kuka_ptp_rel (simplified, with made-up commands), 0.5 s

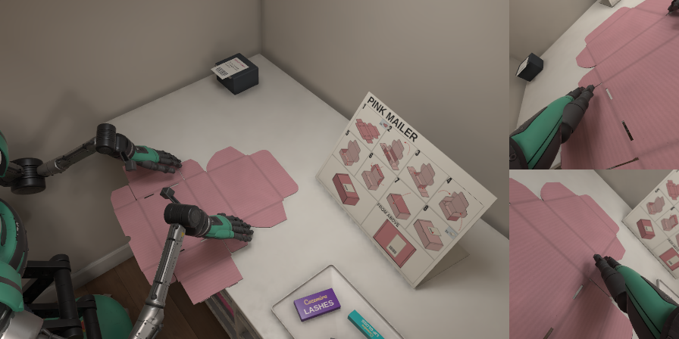R joints 55 29 -48 102 36 -88 35, 544 -83 808, -17 -5 -98, 96 23 -17, 30, tips 56 104 75, 27 143 97, 5 154 102, -18 145 97, -40 121 88. L joints 18 26 -12 129 14 -103 36, 449 215 804, -15 -3 -99, -96 -22 15, 30, tips 55 -104 74, 27 -144 96, 5 -153 102, -18 -145 97, -40 -121 87. Torso joints 191. Base. Camera 407 -716 1820, 25 61 -75, 91 -41 -2

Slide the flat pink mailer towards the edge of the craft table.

R: PTP_REL {A1 2.68, A2 -2.72, A3 -0.32, A4 -6.54, A5 1.74, A6 2.62, A7 -5.66}
R: GRIP(29.3)
R: SET_middle({middle_x 0.7, middle_y 0.9, middle_z -1.0})
L: GRIP(28.4)
L: SET_middle({middle_x -0.7, middle_y -4.8, middle_z -4.8})
